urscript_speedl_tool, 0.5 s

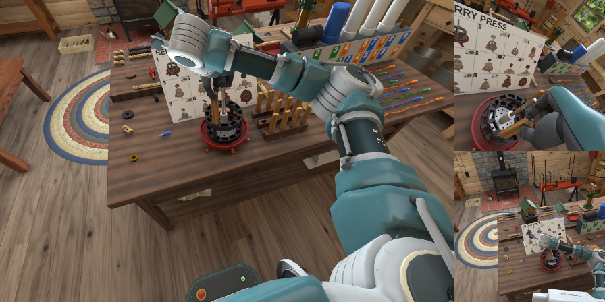R -38 369 475, 0 100 0, 45 0 89, 1, tips 15 35 124, 16 57 126, 6 45 63, -10 43 55, -22 42 51. Base. Camera 630, 0 82 58, 100 0 0

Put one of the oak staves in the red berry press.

speedl(in_tool([0.000, -0.001, 0.013, 0.00, 0.00, 0.00]), a=5)
rq_move(255)
set_thumb([0.000, 0.000, 0.000])
set_index([0.000, 0.000, 0.000])
set_middle([0.000, 0.000, 0.000])
set_ring([0.000, 0.000, 0.000])
set_little([0.000, 0.000, 0.000])
set_base([0.000, 0.000, 0.000])
